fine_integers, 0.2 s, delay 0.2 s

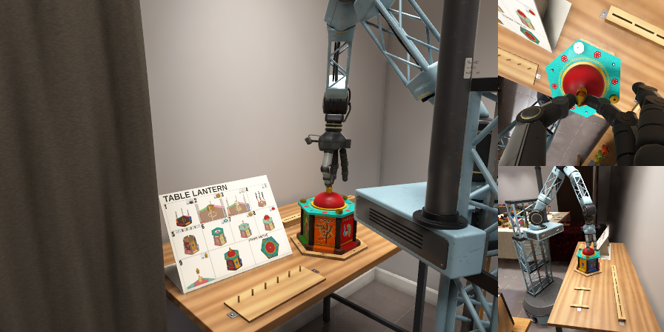R 565 86 1052, -5 8 -100, 70 -71 -9, 14, tips 0 -21 175, 30 98 175, 0 17 177, -30 98 175. Base. Camera -551 699 1377, 94 -26 -21, -27 -96 -2
56549,8617,105169,-28270,-11495,309,1392,0,-2066,17484,3034,9813,17473,0,1656,17707,-3034,9830,17474,0,0,0

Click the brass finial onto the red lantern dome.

56537,8579,104487,-28282,-11501,307,0,0,1199,15800,3034,9613,17573,0,-2844,15007,-3034,9494,17601,5,4,-2
